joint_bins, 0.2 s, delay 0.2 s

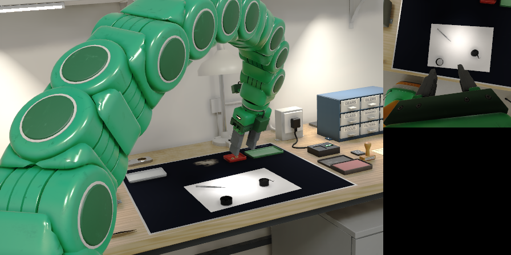R joints -54 17 10 13 11 22 105, 574 600 948, -11 39 -92, 95 31 2, 51. Camera 120 -383 1291, 29 92 -25, 94 -32 -8

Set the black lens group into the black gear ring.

139 136 118 120 135 129 157 138
